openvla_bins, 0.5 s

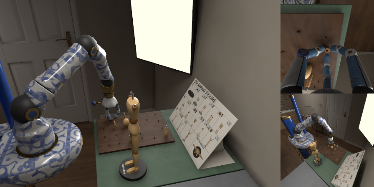R -177 145 1361, 2 87 49, 30 -47 83, 21, tips 0 -17 146, 16 9 147, -17 10 147. Base. Camera 828, -2 -87 -49

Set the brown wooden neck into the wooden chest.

128 132 130 128 128 128 7 128 132 127 123 125 126 134 125 126 128 128 128
